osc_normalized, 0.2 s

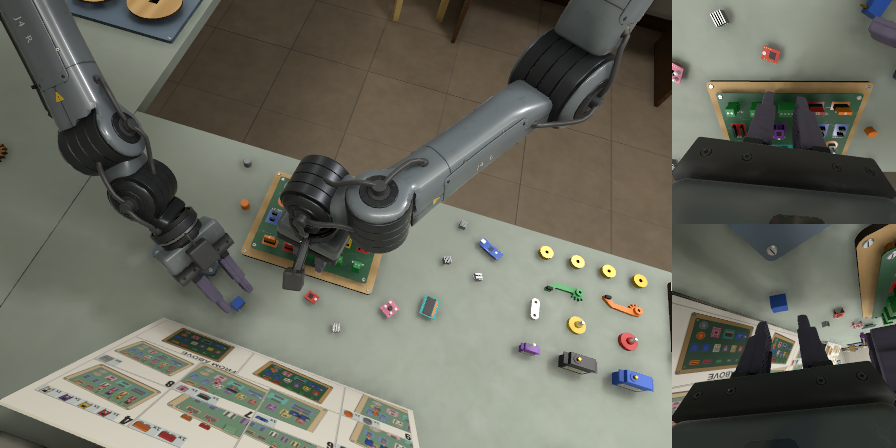R 437 -101 47, 29 64 -71, -91 42 0, 34. L 344 -2 62, 0 0 -100, -18 -98 0, 25. Base. Camera 595 62 703, -45 -6 -89, -29 95 8

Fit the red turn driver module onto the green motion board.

[0.000, 0.000, 0.000, 0.000, 0.000, 0.000, 0.29, 0.173, 0.064, -0.075, -0.001, 0.001, -0.114, 0.24, 0.000, 0.000, 0.000]
